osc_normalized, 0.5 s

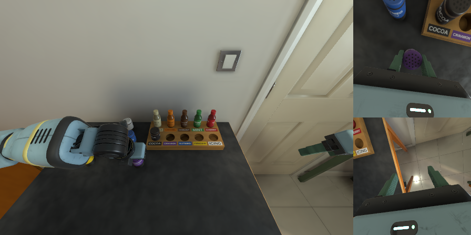R 376 -427 1040, 34 1 -94, 0 -100 -1, 79. L 431 164 915, 34 1 -94, 0 -100 -1, 43. Base. Head 0 42. Camera 182 0 1352, 74 0 -67, 0 -100 0

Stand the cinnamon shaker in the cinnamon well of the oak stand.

[0.000, 0.000, 0.000, 0.000, 0.000, 0.000, -0.44, 0.037, -0.114, 0.275, 0.000, 0.000, 0.000, 0.28, 0.000, 0.000, 0.000, 0.000, 0.000]
